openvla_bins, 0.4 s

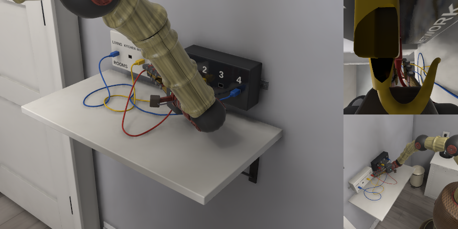R -53 -120 1223, -49 -43 76, 0 87 50, 11. Camera 582, 0 -88 -48

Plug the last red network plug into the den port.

130 125 133 127 130 128 0
